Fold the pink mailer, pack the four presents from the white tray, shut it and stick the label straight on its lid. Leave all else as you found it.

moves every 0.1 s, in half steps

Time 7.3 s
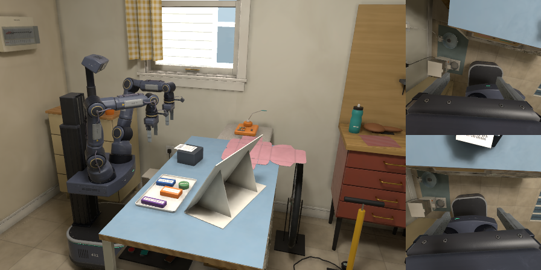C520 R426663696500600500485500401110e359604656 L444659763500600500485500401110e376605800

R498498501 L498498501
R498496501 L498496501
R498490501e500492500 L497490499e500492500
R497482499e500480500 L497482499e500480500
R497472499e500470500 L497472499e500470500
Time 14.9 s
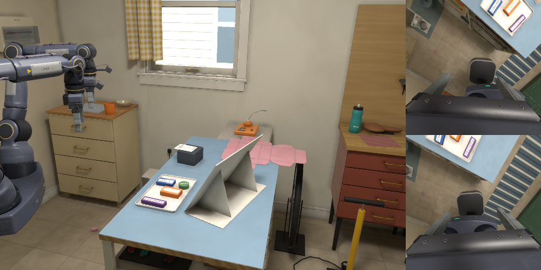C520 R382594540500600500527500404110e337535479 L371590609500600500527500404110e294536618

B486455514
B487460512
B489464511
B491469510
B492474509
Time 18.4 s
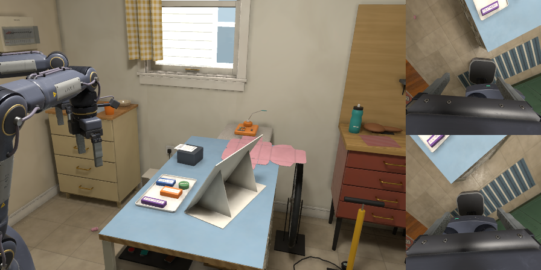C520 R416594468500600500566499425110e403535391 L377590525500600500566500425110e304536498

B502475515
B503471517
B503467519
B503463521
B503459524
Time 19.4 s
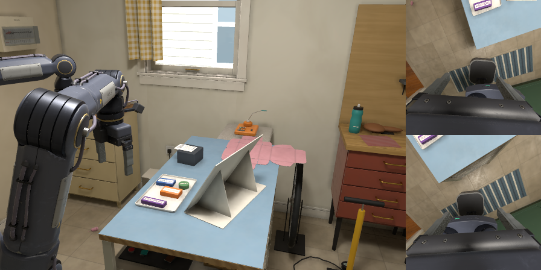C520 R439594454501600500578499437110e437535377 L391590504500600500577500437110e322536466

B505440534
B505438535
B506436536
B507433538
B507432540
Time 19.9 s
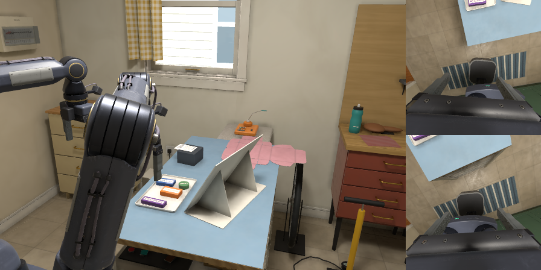C520 R459594446501600500585499448110e466535369 L404590489500600500585500447110e341536443

B507429541
B506429541
B507425543
B507426543
B508422545
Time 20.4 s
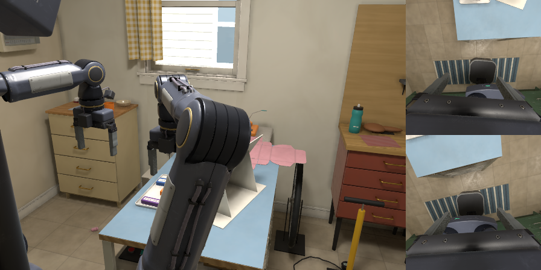C520 R482594439501600500592500461110e501535364 L422590473500600500592500461110e366536418

B508422545
B508421546
B508422545
B508421545
B508419547
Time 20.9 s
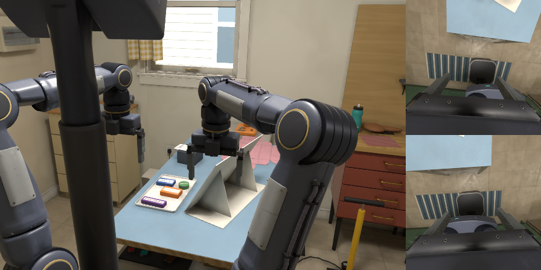C520 R508594437501600500597499477110e539535366 L443590460500600500597500477110e397536397

B508419546
B508421545
B508421546
B508421546
B508421545
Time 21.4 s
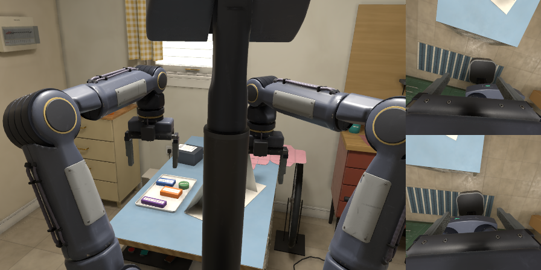C520 R532594438500600500600500491110e577535373 L464590452500600500600500491110e431536381

B508421545
B507422545
B507425543
B507424544
B507427542
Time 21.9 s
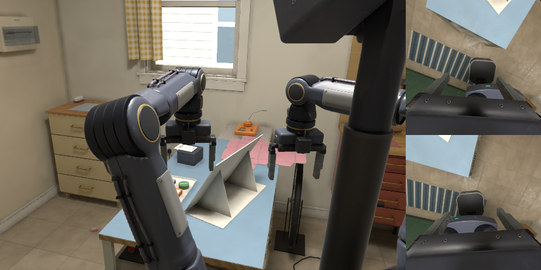C520 R558594443500600500600500507110e612535386 L488590446500600500600500507110e467536371

B507428542
B507431540
B507432539
B506435537
B505439535
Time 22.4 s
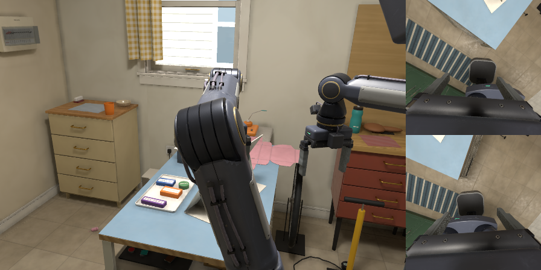C520 R581594452500600500597500523110e641535403 L512590444500600500597500522110e500536367

B505440535
B505442533
B505447531
B505450529
B504453527
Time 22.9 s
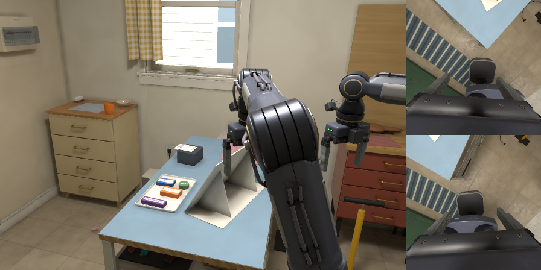C520 R597594461500600500594500534110e662535419 L529590445500600500594500533110e527536367

B503456525
B503459523
B503462522
B503466520
B502470518
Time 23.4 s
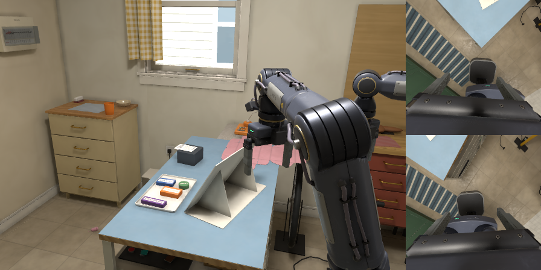C520 R608594468500600500591500541110e677535432 L542590447500600500591500541110e546536369

B502473515
B502477513
B502480511
B501485509
B500489507
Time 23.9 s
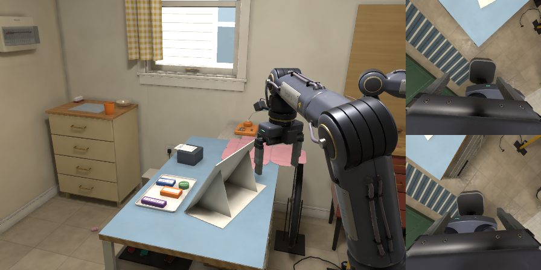C520 R613594472500600500589500545110e684535440 L548590448500600500590500544110e556536371

B500493504
hold
B502496502
B504491505
B508484510
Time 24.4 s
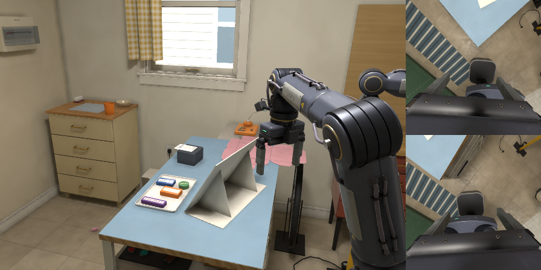C520 R614593474501600500589499546110e686535443 L549590449500600500589500546110e559536372

B511476514
B515469517
B518463521
B522456525
B525450529
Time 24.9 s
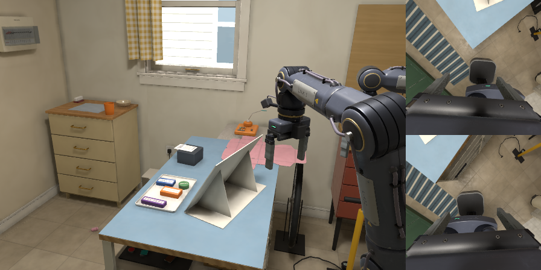C520 R620594489500600500585499553110e693535461 L557590459500600500585500552110e571536381

B527446531
B529441535
B531438537
B533435538
B534434538
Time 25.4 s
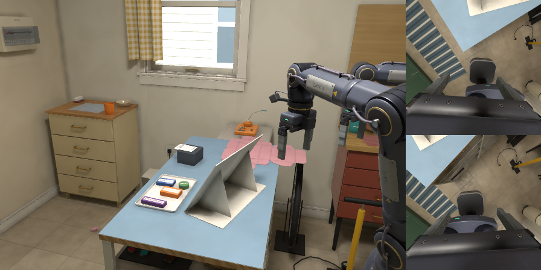C520 R626594514500600500578499563110e702535495 L567590477500600500578500563110e591536401

B534432539
B534433539
B534434539
B533436538
B532437537
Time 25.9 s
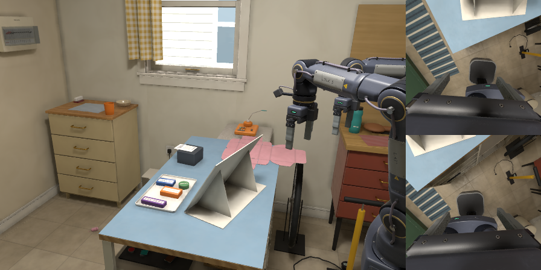C520 R629594543500600500568500573110e707535534 L576590498500600500569500573110e610536426

B529441534
B527446531
B524451528
B522455526
B518463521
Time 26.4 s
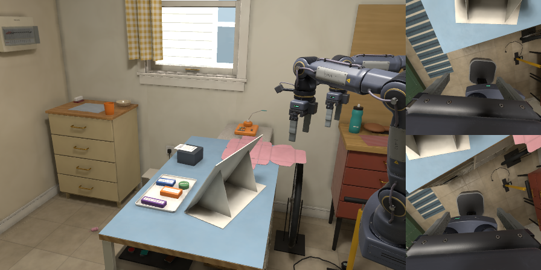C520 R630594565500600500560500580110e708535566 L581590515500600500561500580110e623536447

B515470517
B512475514
B508483510
B504491506
hold
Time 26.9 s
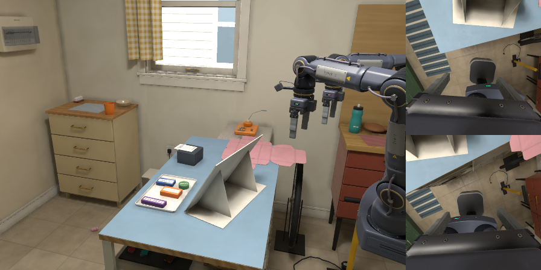C520 R629594573500600500557500582110e707535579 L583590521500600500557500582110e628536456

hold
hold
hold
hold
hold
hold
